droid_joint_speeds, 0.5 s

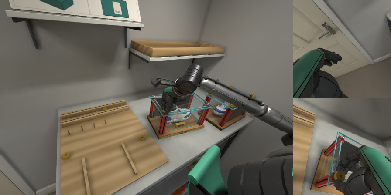R joints 129 111 -109 136 58 -85 59, 376 -434 174, 0 1 -100, 82 -58 0, 15, tips 14 31 124, 24 61 124, 6 62 124, -10 43 56, -22 42 51. L joints 91 67 -39 116 80 -105 40, 443 286 371, 0 1 -100, -100 0 0, 96, tips 15 12 123, 21 -106 124, 4 -106 125, -13 -107 122, -28 -104 102. Torso joints 238. Base. Head -42 26. Camera 126 -61 493, 61 -60 -52, -66 -75 9

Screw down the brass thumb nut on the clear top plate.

[-0.13, -0.71, -0.04, -0.31, 0.25, -0.89, 1.84, 1.00, 0.000, 0.000, 0.000, 0.000, 0.000, 0.000, 0.000, 0.000, 0.000, 0.000, 0.000, 0.000, 0.000, 0.000, 0.000, 0.00, 0.01, 0.01, 0.01, 0.01, 0.00, 0.00, 0.00, 0.000, 0.000, 0.000, 0.000, 0.000, 0.000, 0.000, 0.000, 0.000, 0.000, 0.000, 0.000, 0.000, 0.000, 0.000, 0.000, 0.000, 0.000, 0.000, 0.00, 0.00]
